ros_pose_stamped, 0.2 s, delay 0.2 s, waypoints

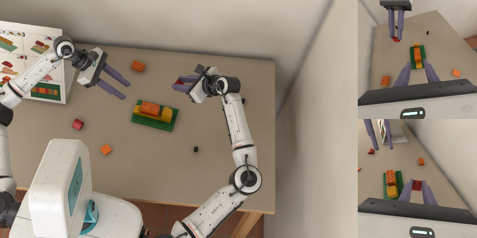R 652 -132 117, 28 67 -69, 93 -38 1, 30. L 564 45 139, -2 -70 -71, -100 2 0, 42. Base. Camera -165 -304 1520, 43 9 -90, 24 -97 2
right_pose: {position: {x: 0.6525, y: -0.1316, z: 0.1173}, orientation: {x: -0.761, y: -0.513, z: -0.332, w: 0.216}}
right_gripper: {position: 0.0303}
left_pose: {position: {x: 0.5639, y: 0.0455, z: 0.1386}, orientation: {x: 0.647, y: -0.661, z: 0.265, w: 0.273}}
left_gripper: {position: 0.0423}
base: {forward: 0.0000, left: 0.0000, turn_left: 0.000}

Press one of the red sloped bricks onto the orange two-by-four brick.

right_pose: {position: {x: 0.5707, y: -0.0718, z: 0.1212}, orientation: {x: -0.669, y: -0.629, z: -0.288, w: 0.272}}
right_gripper: {position: 0.0000}
left_pose: {position: {x: 0.5639, y: 0.0456, z: 0.1384}, orientation: {x: 0.650, y: -0.657, z: 0.266, w: 0.273}}
base: {forward: -0.0006, left: 0.0000, turn_left: 0.000}
